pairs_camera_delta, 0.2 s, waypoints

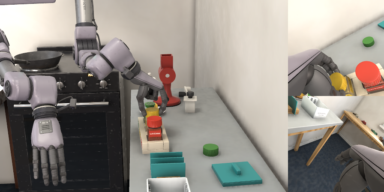R -231 195 1050, 3 95 30, 28 28 -92, 96, tips 15 -12 123, 26 105 124, 5 106 125, -16 106 122, -40 102 103. L 26 48 1249, 3 96 29, -94 12 -31, 37, tips 15 -22 124, 23 -72 125, 5 -75 125, -11 -40 61, -27 -38 55. Base. Camera 1352, -2 -95 -30

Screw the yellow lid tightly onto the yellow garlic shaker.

R: position x=-1 y=+0 z=+0 | L: position x=-2 y=+5 z=+4 rotation rx=+0.7 ry=+21.4 rz=+6.9 grip=-15 thumb thumb_x=+4 thumb_y=-35 thumb_z=-13 index index_x=-1 index_y=+17 index_z=-4 middle middle_x=+0 middle_y=+17 middle_z=-5 ring ring_x=+0 ring_y=-1 ring_z=-3 little little_x=+0 little_y=+0 little_z=-1
